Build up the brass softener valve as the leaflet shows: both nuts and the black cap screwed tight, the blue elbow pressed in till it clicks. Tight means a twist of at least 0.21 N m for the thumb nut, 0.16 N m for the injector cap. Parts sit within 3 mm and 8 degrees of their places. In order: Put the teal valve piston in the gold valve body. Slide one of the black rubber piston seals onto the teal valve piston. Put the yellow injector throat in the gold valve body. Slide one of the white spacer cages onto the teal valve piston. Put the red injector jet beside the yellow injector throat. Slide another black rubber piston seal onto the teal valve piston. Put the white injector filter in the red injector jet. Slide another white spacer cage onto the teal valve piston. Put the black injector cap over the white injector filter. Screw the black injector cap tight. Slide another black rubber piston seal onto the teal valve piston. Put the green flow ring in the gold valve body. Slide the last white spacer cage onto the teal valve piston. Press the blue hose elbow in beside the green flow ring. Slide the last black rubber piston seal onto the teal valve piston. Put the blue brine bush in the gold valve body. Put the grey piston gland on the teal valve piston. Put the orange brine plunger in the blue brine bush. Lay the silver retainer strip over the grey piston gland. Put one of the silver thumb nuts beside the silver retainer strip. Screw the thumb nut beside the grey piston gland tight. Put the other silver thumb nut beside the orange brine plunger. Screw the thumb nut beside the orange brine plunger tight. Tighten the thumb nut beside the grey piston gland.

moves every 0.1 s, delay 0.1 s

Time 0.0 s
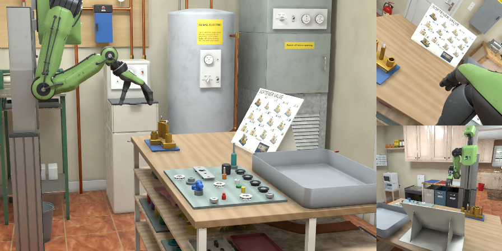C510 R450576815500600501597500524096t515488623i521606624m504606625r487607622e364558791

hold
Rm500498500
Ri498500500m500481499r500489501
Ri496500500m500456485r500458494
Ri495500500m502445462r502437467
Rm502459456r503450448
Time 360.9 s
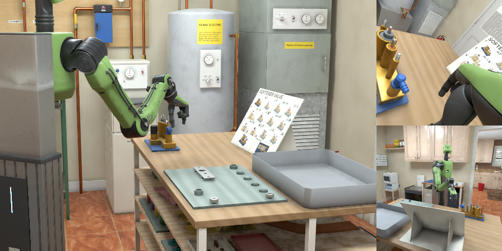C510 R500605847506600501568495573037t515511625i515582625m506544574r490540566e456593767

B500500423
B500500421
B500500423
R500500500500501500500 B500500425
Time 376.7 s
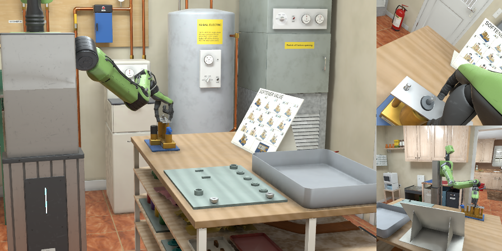C510 R477609903499600498596501527025t515518625i515572625m506545563r490543556e450572823

hold
hold
hold
Rt500512498i501489498
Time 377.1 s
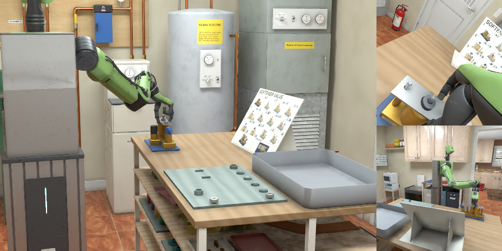C510 R477610903499600498596501527025t515518625i515572625m506545563r490543556e450573823

R500499500t500504499i500496499
Rt500499500i500501500
Rt500498500i500502500
Rt500497500i500503500
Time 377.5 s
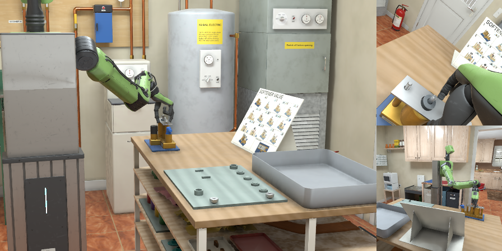C510 R477610903499600498596501527028t515516625i515574625m506545563r490543556e450572823

Rt500496500i500504500
Rt500495499i500506500m500499505r500498504
Rt500497499m500498507r500499505
Rt500499500m500498507r500499506
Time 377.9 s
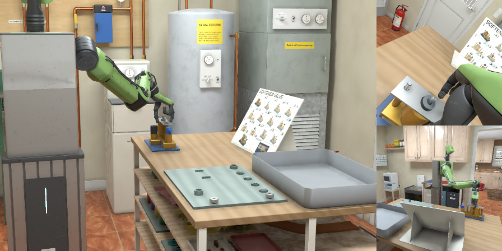C510 R477610903500600498596501527035t515512624i515580625m506543567r490541559e450572823

Rt500501500m500500506r500499506
Rm500501504
Rm500501503r500499503
hold
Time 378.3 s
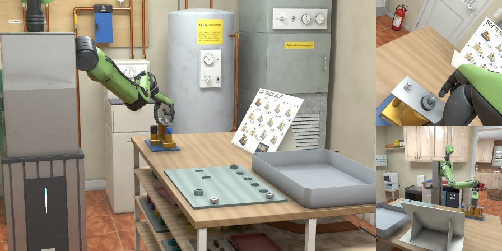C510 R477610903500600498596501527034t515512624i515580625m506543574r490540566e450572823

Rr500500501
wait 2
Rt500498501i501504501m499500505
Rt500490501i503513502m499505523
Rt500482500i505519500m498528544
Rt500479498i506517499m499552543
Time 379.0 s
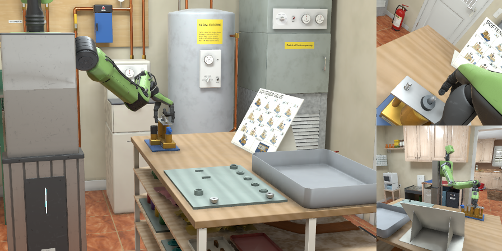C510 R477610903499600498596501527053t515503625i518593627m505549600r490540566e450572823

Ri506512498m500554526
Ri504507498m502535506
Rm502518500
Rt500499500
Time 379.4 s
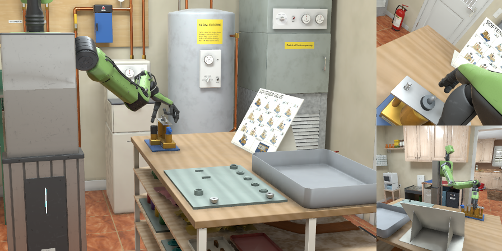C510 R477610903500600498596501527096t515488623i523603625m505603625r490540566e450572823

Rm501503500
hold
R500498500t500504501i500498500m500496500
R502488501499500500500t500512501i500490500m500488500
R504478501497499500500t500513501m500487500
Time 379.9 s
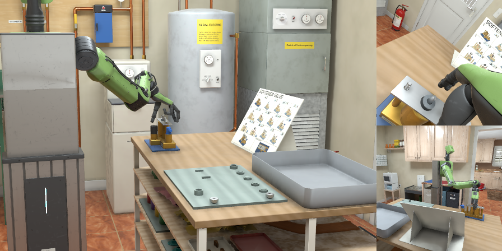C510 R477609903499600498596501527096t515490624i523599626m506604625r490540566e450572823

R505473500497498500500t500513500i501494498m500488500
R505476499497498499500t500512500i501492499m500488500
R503485499498498500500t500513500i500489500m500488500
Rt500513500i500487500m500488500
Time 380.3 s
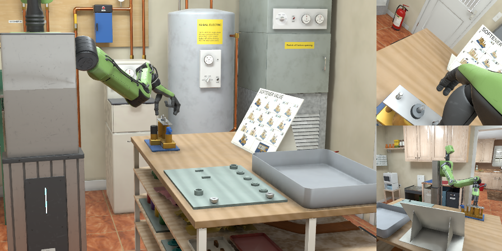C510 R479600903500600494596502529069t515505624i524590625m506589625r490540566e451568826

R500499500500500500500t500501500i500497500m500496500
Rt500504500i500498500m500498500r500500499
Rt500502500i500496500m500496500r500500501
hold
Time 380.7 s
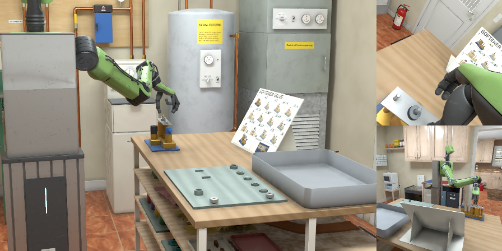C510 R479598903500600493596502529050t515515624i524580625m506579625r490540565e452567826

Rt500504500i500495500m500496500r500500501 B500500499
Rt500505500i500498500r500500499 B500500494
Rt500501500 B500500486
Rt500501500 B500500476
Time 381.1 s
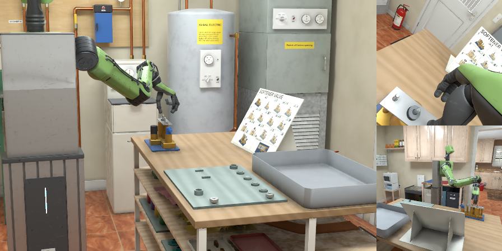C510 R481598901500600493596502528040t515520624i524575625m506575625r490540566e453567825

R501500499t500499500 B500500468
Rr500500501 B500500460
B500500453
R501500500 B500500446
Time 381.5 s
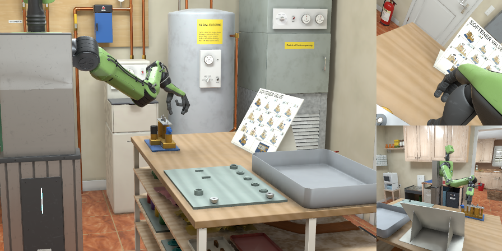C510 R497598889500600493598502518040t515519624i524575625m506575625r490540566e462567815

B500500439
B500500433
R500499499500500500500 B500500429
B500500425
